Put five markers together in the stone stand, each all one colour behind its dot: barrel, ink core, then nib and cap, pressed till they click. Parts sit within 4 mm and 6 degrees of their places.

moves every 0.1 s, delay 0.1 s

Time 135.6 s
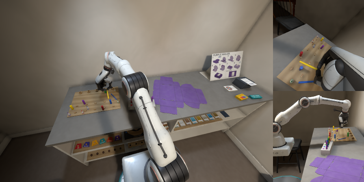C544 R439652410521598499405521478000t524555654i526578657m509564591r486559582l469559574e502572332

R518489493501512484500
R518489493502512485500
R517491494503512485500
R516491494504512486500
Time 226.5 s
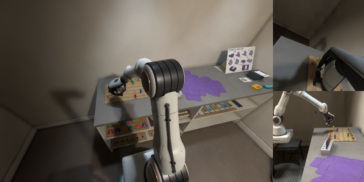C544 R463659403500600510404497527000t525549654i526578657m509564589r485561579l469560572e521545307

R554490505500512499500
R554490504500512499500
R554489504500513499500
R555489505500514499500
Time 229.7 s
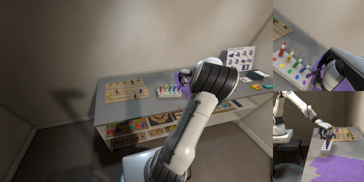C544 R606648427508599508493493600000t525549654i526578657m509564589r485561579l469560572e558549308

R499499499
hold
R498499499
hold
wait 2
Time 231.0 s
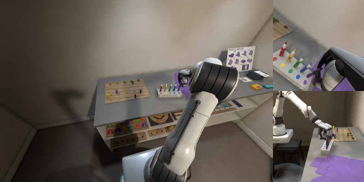C544 R606649427508599508493493600000t525549654i526578657m509564589r485561579l469560572e558549307

R499506498
R499505499
R499502499
hold
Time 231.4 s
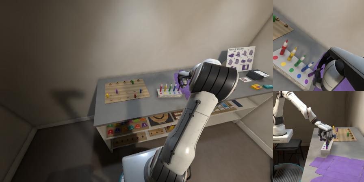C544 R606652427508599508493493600000t525549654i526578657m509564589r485561579l469560572e559549308

hold
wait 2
R500501499t500507498i501493496
R500503499499500499500t501509497i502491495
R500507499
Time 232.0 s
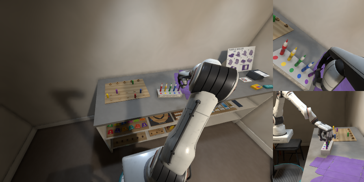C544 R606652427508599508493493600000t524549654i526578657m509564589r485561579l469560572e559549308

R499510498t502510496i502490494
R499513497
R499517497t502510497i501490495
R499519497i502490496
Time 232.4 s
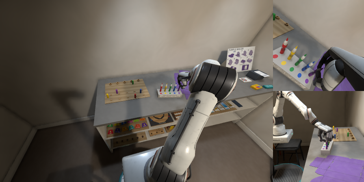C544 R606654427509599508493493600000t524550653i526578655m509564589r485561579l469560572e559550309

R499521497
hold
R498520497
R498514498
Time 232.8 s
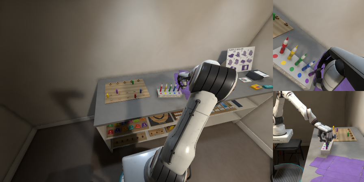C544 R607654427509599508494492599000t523550652i527578654m509564589r485561579l469560572e559550310

R498507499
R499500500
R499495500
R499493500
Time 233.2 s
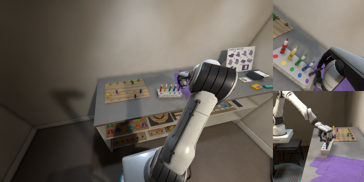C544 R606653427509599507493493600000t523550654i527578656m509564589r485561579l469560572e559550309

R499492499t502510496
R499494499500500500500
hold
hold
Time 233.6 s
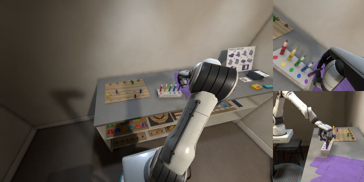C544 R606651427509599507493494600000t524550654i527578657m509564589r485561579l469560572e558549308

hold
hold
R500505499t501508497i501492496
R500509499t500503499i500497499
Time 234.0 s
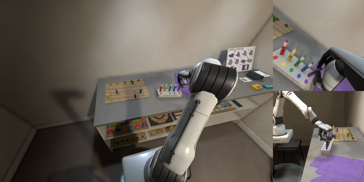C544 R606651427509599507493494600000t524550654i527578657m509564589r485561579l469560572e558549308

R499507498t500499500i500501500
R499502498t500498500
Rt501498500i500502500
Rt501497500i500502500
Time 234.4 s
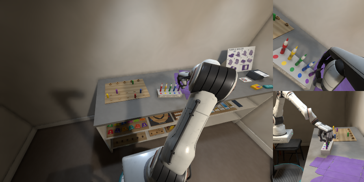C544 R606653427509599507493494600001t523549654i527579657m509564589r485561579l469560572e559550309

Rt501494500i499508500m500499502r500499502l500499502
Rt500493501i498511500m500499508l500500504
Rt500496501i498508500r500497509l500498505
Rt500499500m499500509r500498506l501497508
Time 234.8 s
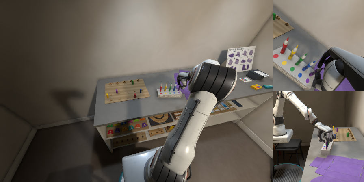C544 R606654427509599507493494600010t524543654i526587657m509563592r486560581l468559574e559550309

Rm499499508r501496506l501498505
R499492499t500498500i499504500m500499507r500498505l501500504
R500481499t500495500i499506499m500500503l501500502
R499468500m500500502r500500503l501500502
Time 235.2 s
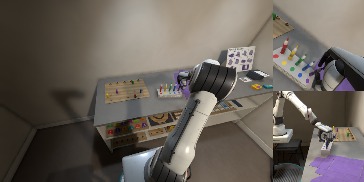C544 R606653426509599507493494600013t524542654i525591657m509562603r486556589l469557581e559550309

R499460499500501500500i500503500m500500502r500501502
R492457498500503500500r500501502l500499502
R481459497499504500500r500501502
R467471495499505500500
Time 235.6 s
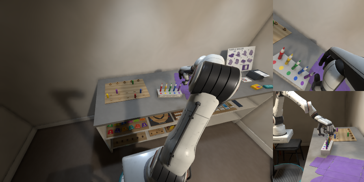C544 R605638426509599507495493600021t524537654i524596656m509562605r486556592l470557583e555546304

R456489494499506500500l501500501
R449504493499506500500
R448511493499506500500l501500500
R449513492499507500500
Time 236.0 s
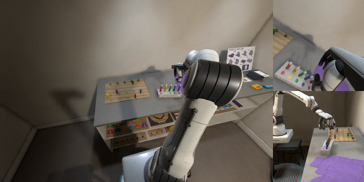C544 R587632424509599505504495600021t524537654i524597656m509562606r486557594l470556585e546541297

R447514492499507500500
R448513493499507500500
R448513493499508501500
R447514493499508501500
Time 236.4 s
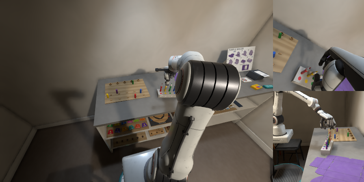C544 R566638421510599503514496599021t524537654i524597656m509562606r486557594l470556585e539539292

R449514493499508501500
R448514493499508501500
R450514493499508501500
R448514493499507500500
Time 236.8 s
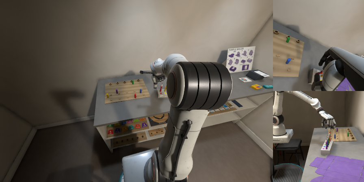C544 R543644419509600501526497596021t524537654i524597656m509562606r486557594l470556585e533538291

R448514492499507500500
R449515492499507501500
R449515493499506501500
R452517494499505501500
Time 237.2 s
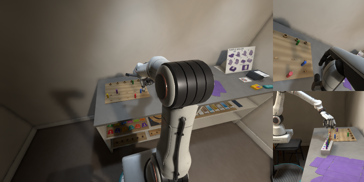C544 R520651415509600499537498593021t524537654i524597656m509562606r486557594l470556585e527539294

R457521494499505501500
R467525494499504501500
R482525496500502501500
R494519498
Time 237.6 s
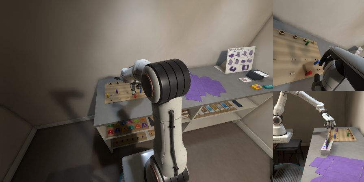C544 R502660413509600497544499590021t524537654i524597656m509562606r486557594l470556585e520543301

R499510499
hold
hold
hold
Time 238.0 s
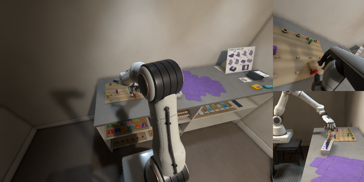C544 R500665413508600497544499590021t524537654i524597656m509562606r486557594l470556585e518544303

hold
R502499499
R503499499
hold
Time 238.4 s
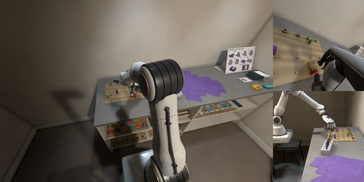C544 R500665413508600497544499590021t524537654i524597656m509562606r486557594l470556585e518544303

hold
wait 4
R501505501t500505500i500495500
R502511502500500501500
R502515501i500495500
